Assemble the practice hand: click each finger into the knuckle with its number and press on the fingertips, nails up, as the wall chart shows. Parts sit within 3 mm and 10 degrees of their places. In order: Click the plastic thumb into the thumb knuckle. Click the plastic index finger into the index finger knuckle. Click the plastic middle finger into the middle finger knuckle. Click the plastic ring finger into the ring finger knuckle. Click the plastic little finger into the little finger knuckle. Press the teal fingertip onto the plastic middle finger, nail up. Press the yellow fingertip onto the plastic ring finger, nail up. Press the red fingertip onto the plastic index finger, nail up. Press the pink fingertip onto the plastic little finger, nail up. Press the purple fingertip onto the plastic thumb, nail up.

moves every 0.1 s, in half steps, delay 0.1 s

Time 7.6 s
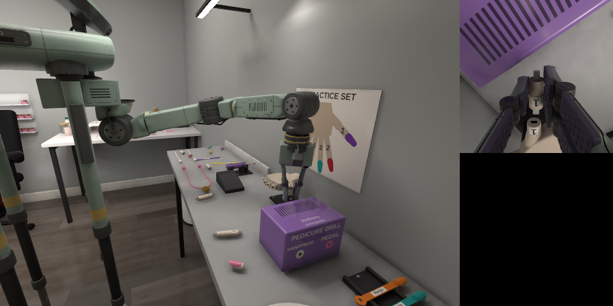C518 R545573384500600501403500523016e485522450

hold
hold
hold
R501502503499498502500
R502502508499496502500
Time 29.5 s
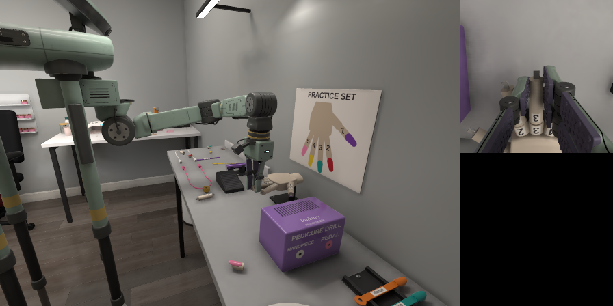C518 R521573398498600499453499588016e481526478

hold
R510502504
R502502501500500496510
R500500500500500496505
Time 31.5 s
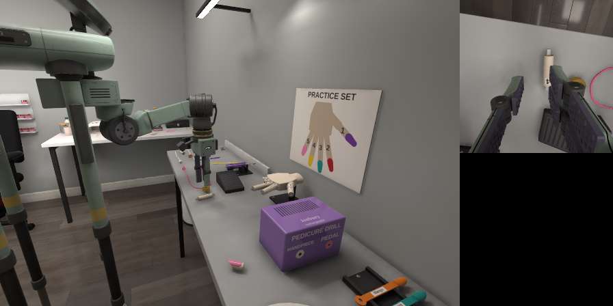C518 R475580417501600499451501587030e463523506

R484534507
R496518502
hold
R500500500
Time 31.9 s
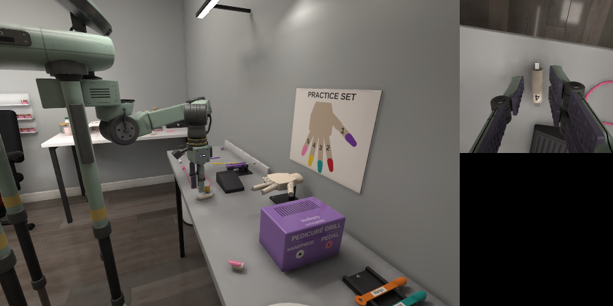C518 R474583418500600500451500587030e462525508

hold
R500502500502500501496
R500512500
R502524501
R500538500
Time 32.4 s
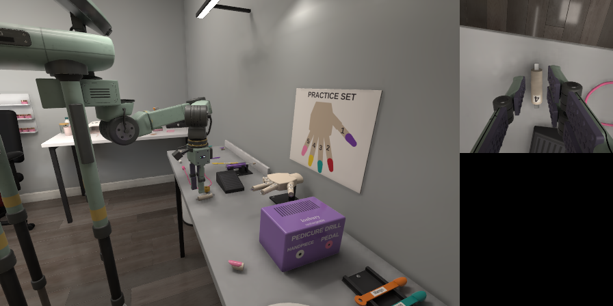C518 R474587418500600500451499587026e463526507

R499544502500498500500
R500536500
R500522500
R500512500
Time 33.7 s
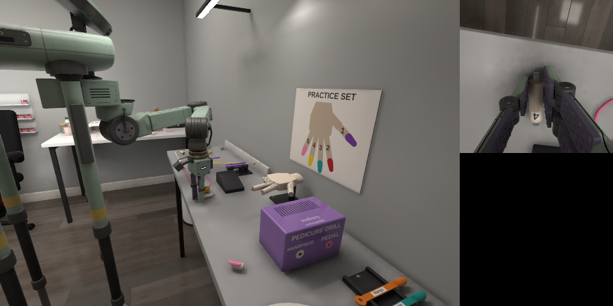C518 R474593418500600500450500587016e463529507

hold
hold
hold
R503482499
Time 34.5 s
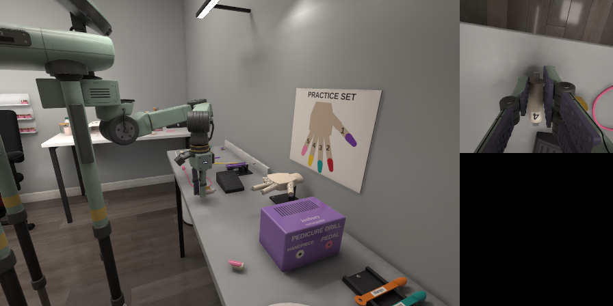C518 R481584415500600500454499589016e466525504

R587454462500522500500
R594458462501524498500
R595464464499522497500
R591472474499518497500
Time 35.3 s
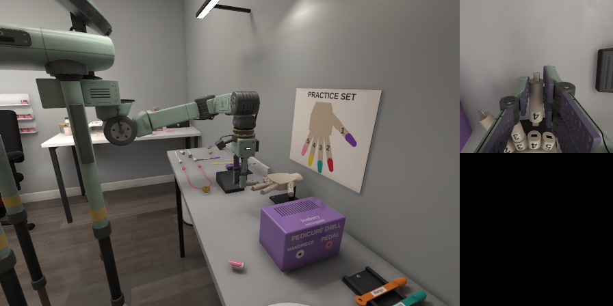C518 R514573405499600501476499597016e476522486

hold
R500500500
hold
hold
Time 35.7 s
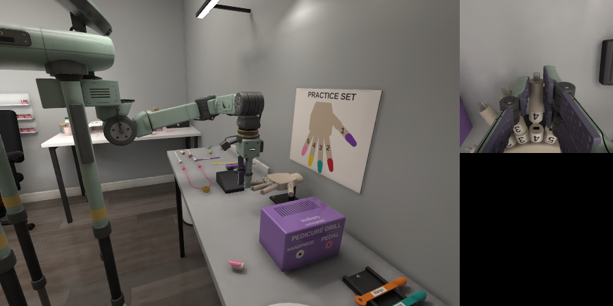C518 R514573405500600501475499597016e476522486

R502500501
R506500501
R508500502
R508500502
R510500504
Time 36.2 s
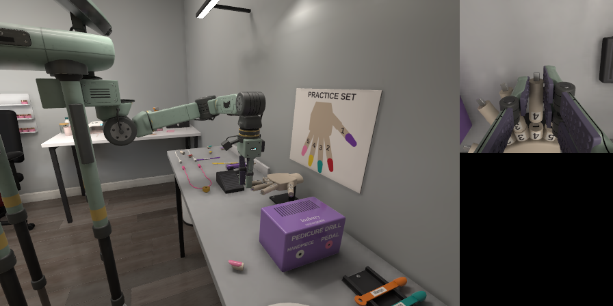C518 R516573406500600501475499597016e476522486

R511500502
R511500502498500499500
R511500502
R510498504
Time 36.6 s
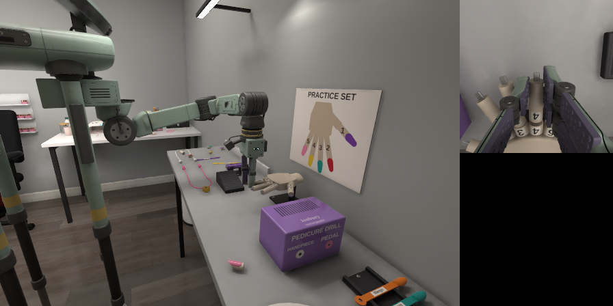C518 R518573406500600500475500597016e477523486

R508500502
R511500502
R514500504
R518500504
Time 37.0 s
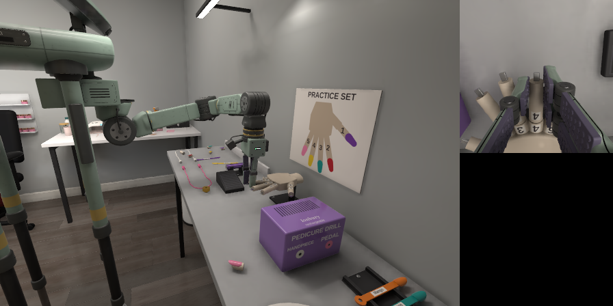C518 R518573406499600500475500597016e477523485

R520500505
hold
R520502505
hold
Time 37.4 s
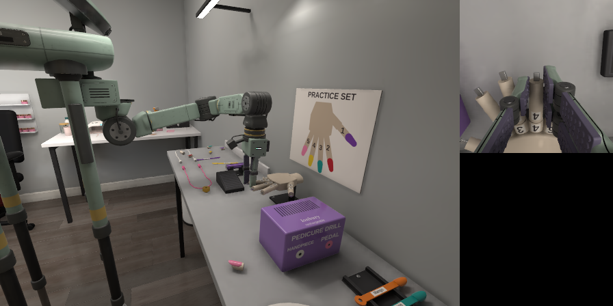C518 R519573406498600500475499597016e477523485

hold
R511500502
R502500501500500496510
R500500500500500496505
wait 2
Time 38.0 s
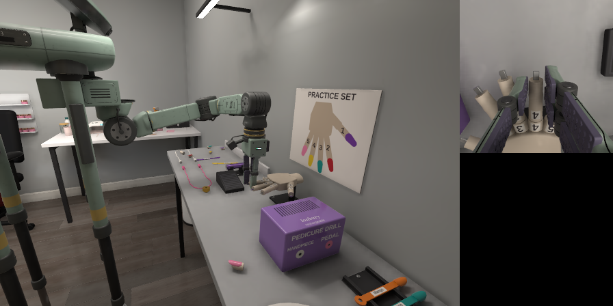C518 R519573406500600500475500597021e477523486

R498496499
R494482499
R487464502
R472454518500490500500
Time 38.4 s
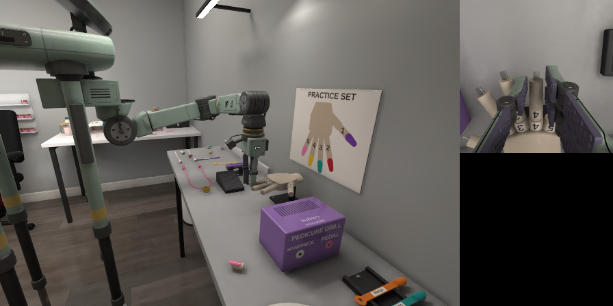C518 R517569406500600500475500597021e476521486

R460456541500476500509
R446470572499452502500
R438484598499430502500e433490593
R438496605499416502500
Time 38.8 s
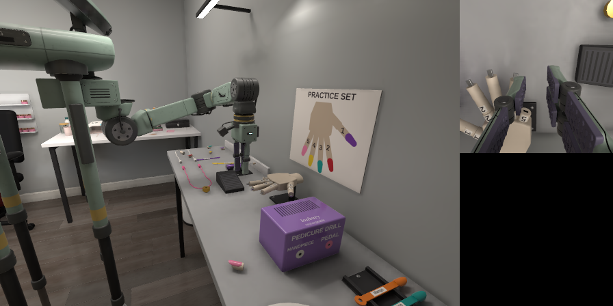C518 R508563418500600500451500587030e466516500

R440500602501406503500
R442502598501402503500
R443504596501400503500
R444504595500402500500
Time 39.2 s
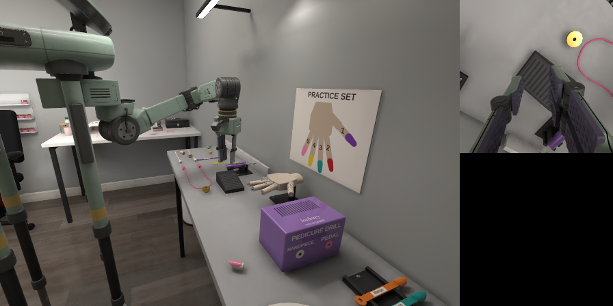C518 R495563441500600500404500528030e447513518

R444504595500404500500
R445502593499404502500
R447502594501402503500
R448502592501404503500
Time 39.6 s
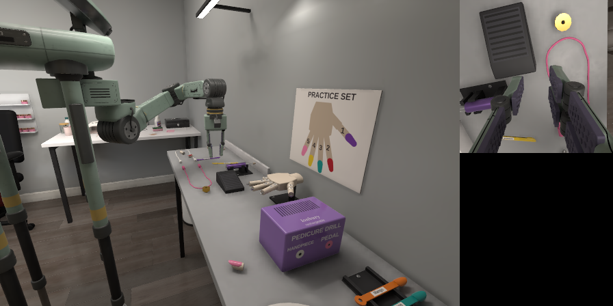C518 R483563462500600500409500458030e422509528

R446504591501404503500
R445504593500404500500e385504516
R444502595500402500500e389520512
R447502594500404500500e392510499
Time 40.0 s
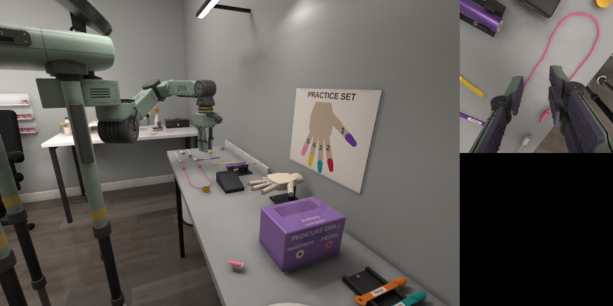C518 R473564479501600499450500413030e396509532

R447504594501404503500e391492487
R445502593501404503500e397484477
R446502591502404501500
R447502594502404501500e413504477
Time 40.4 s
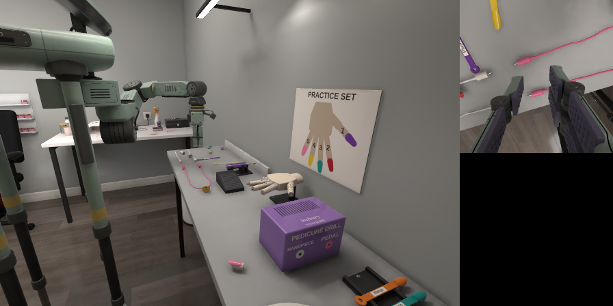C518 R460565502500600499529499404030e373507528

R446502591502406501500e426522483
R446504591500406500500e433510475
R446504596502402501500e437492468
R445502593502402501500e448482466
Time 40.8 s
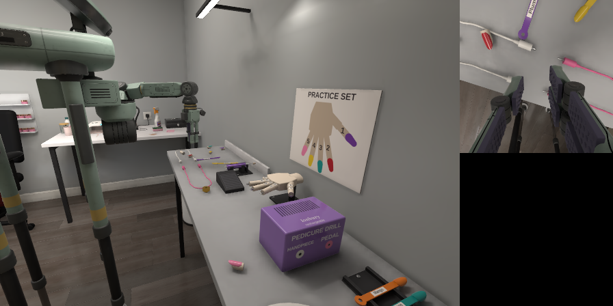C518 R448565522500600499585499448030e358509523

R447502590502406501500e458490472
R446502596502406501500e463514484
R445508597500408500500e468518487
R445524597500412500500e475510487
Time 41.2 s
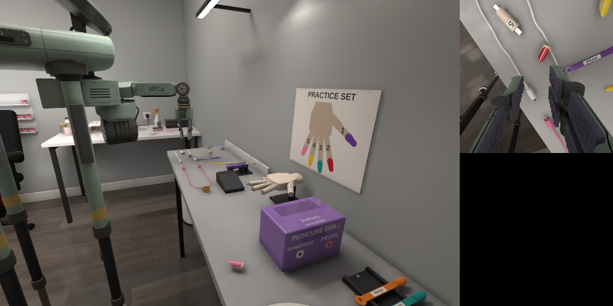C518 R437566542501600499599500515030e349510519

R446542591502422501500
R463560564502444501500
R480568537502466501500
R492560516502484501500
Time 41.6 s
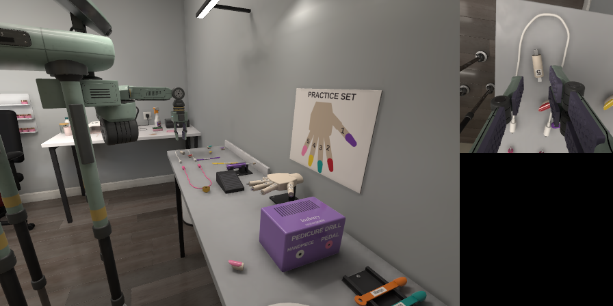C518 R428578557500600499583500556030e347514518

R500540504
R503520499
hold
hold
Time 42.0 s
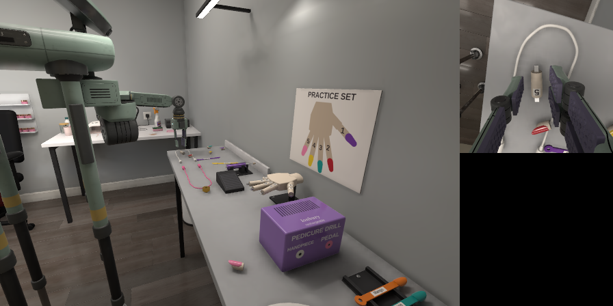C518 R428583558500600500582500558030e347516519

hold
hold
R497512501500498500493
R496526502
R497538501500496500500
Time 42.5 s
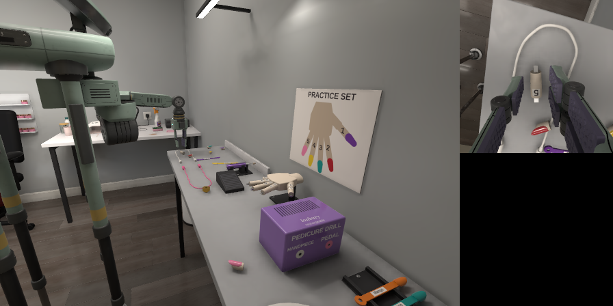C518 R428586558500600500581500558023e346517519

R500542500
R501534498
R501524498
R500512500
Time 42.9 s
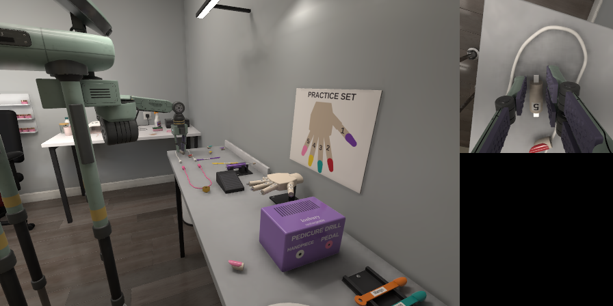C518 R428593558500600500580500560023e346520520

hold
hold
R500500500500500500477
hold
hold
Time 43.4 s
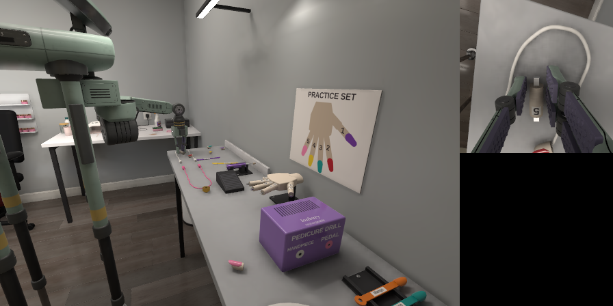C518 R428593558500600500580500560022e347520520

hold
hold
hold
hold
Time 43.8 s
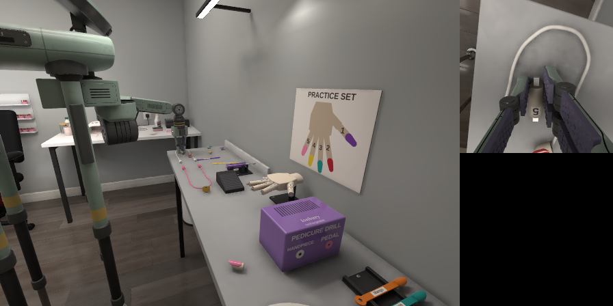C518 R428594558500600500580500560016e347520520

hold
hold
hold
R502482497
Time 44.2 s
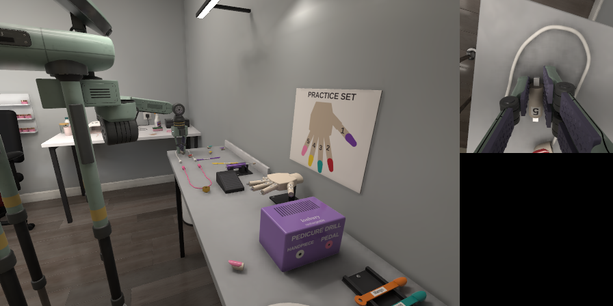C518 R428593558500600500580500560015e347520520

R505462491500502500500
R509434482500514500500
R514414473500530500500e502470492
R526406457500556500500
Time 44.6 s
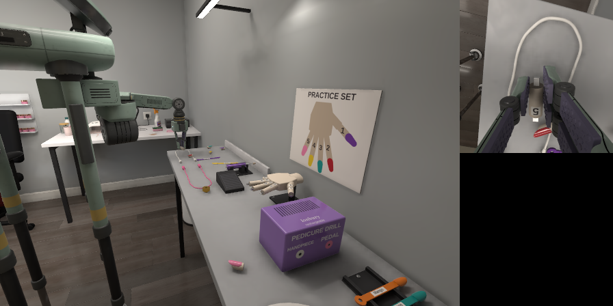C518 R430578553500600501589500546015e346515518

R538414439500578500500
R544438424499590502500
R546462418499594502500
R547484416497594501500
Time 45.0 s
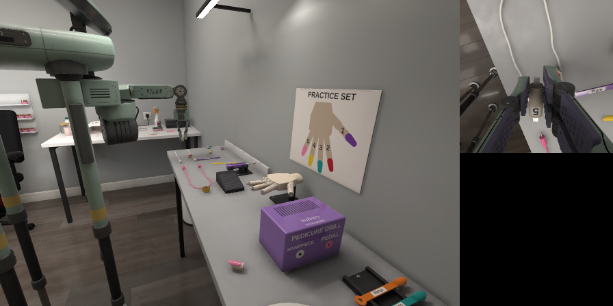C518 R439566537500600501598500483015e350511519

R549496417497592501500
R549500417498594499500
R546500418498594499500
R545500420500590500500e553524532
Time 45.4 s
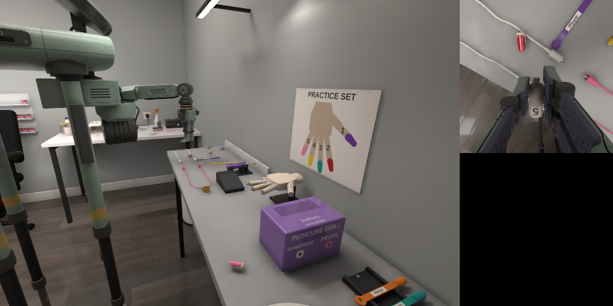C518 R448566522500600500570500429015e358515525

R546500418500590500500
R546502418499592502500
R546500418497592501500
R547500416498594499500
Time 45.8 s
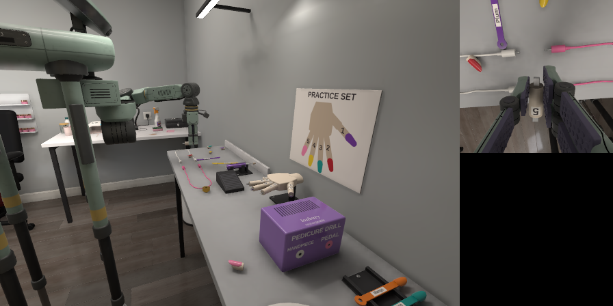C518 R458566504500600500510501401015e373518532

R546500418498592499500
R546500418500592500500
R548500419500594500500
R548500419498592499500e594484499
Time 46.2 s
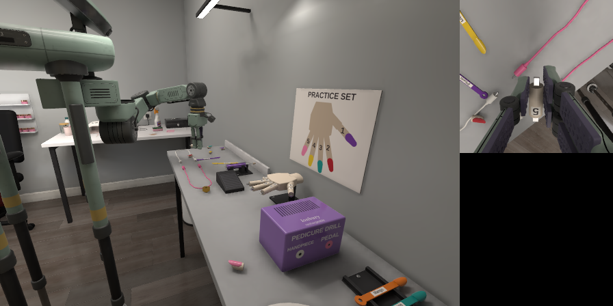C518 R467566486500600501444501417015e394521535

R546500418498592499500e594480492
R546500418498592499500
R546500418498592499500
R546500418500592500500
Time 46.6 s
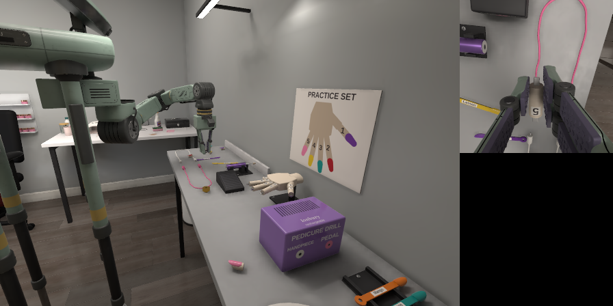C518 R478566466500600500402500480015e416519533

R547500416500594500500
R548500419498592499500e601504461
R545500420498590499500e586482456
R545500420498590499500e584486451
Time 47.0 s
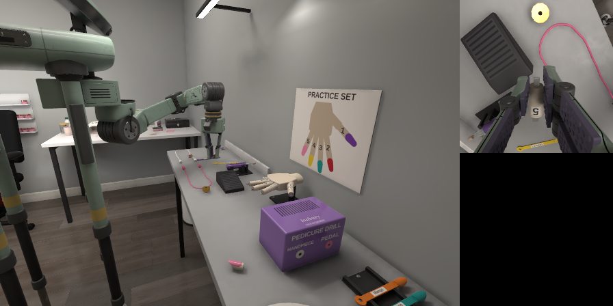C518 R488566448500600500412500547015e438519525

R547500416499594497500
R549502417501592498500
R551504417500590500500
R559510412498588499500
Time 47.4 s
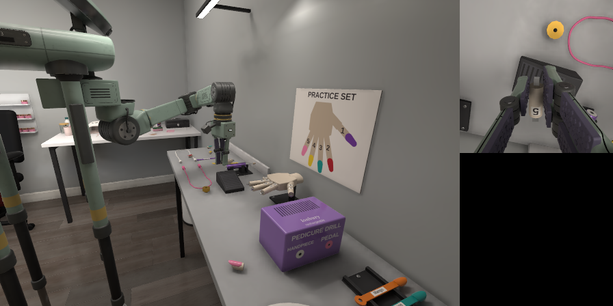C518 R498566432499600500453500588015e457521511

R567518414498580499500
R567522429499558497500
R558524448499534497500
R543522468499516497500
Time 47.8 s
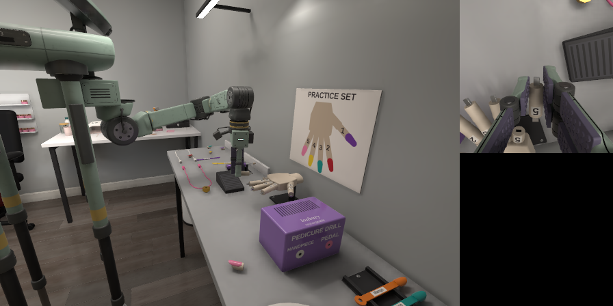C518 R511571417499600500496500600015e471525496

R529518483
R516508493
hold
hold
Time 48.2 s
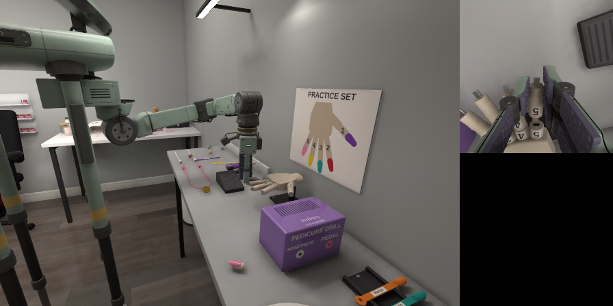C518 R515573414500600500498500600015e473526493

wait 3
R502500501
R506500501
R509500501
R509500501
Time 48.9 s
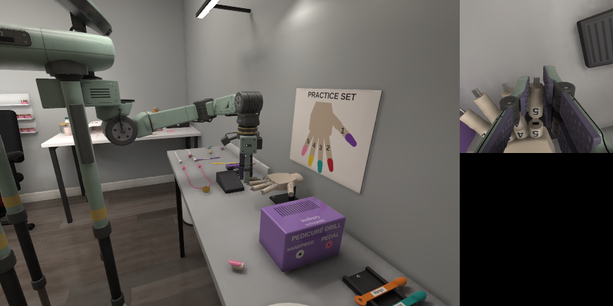C518 R516573414500600500498500600015e473526493

R509500501
R509500501
R510500499
R512500500
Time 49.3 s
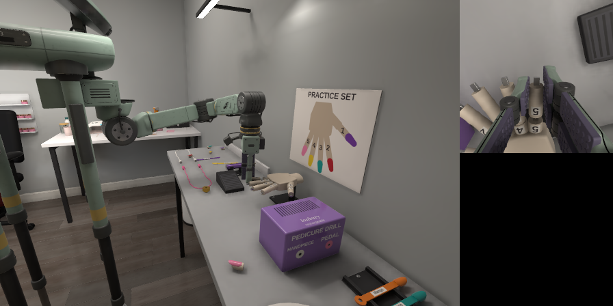C518 R517573415500600500498500600015e474526492

R510500499500500500500
R510500499
R510500499
R512500500
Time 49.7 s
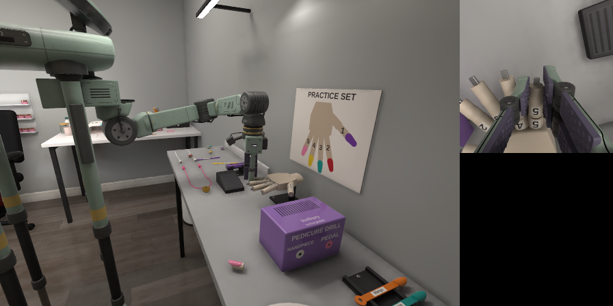C518 R519573414499600500498500600015e474526491

R516500501
R519500500
hold
R519502500
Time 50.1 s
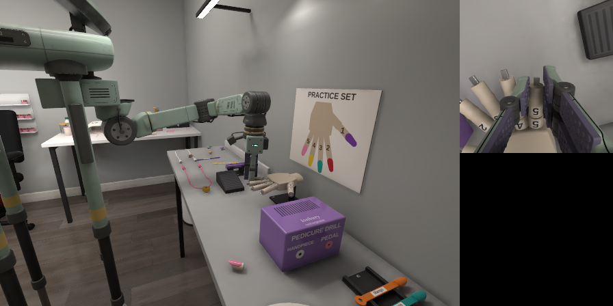C518 R519573414497600500498500600015e475526490

hold
hold
R509500501
R502500501499500494510
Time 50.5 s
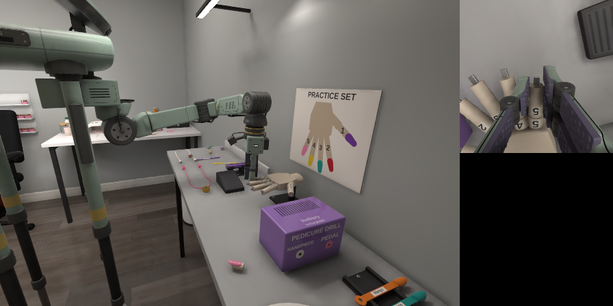C518 R519573414498600500498500600015e475526491

R499500502498500496505
hold
hold
R498496499
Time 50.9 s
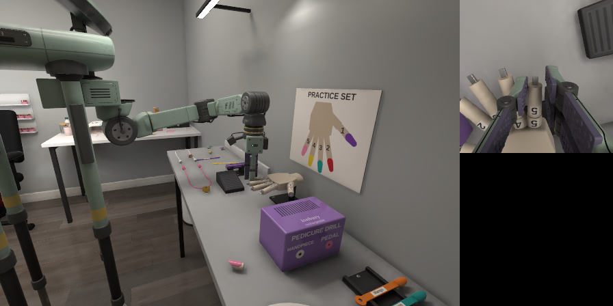C518 R519573415499600499498500600020e474526492

R494482499
R486462503
R476444523500494500500e475450522
R469444554501482498509e456442545
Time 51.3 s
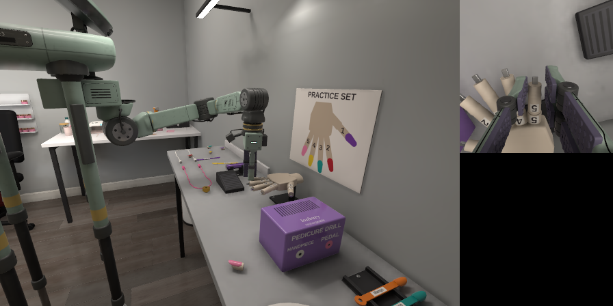C518 R517567417500600500496500600021e472521494

R467470588500466500500e441468569
R464488612499450502500e426488586
R463498625499434502500e412492589
R464500628500422500500
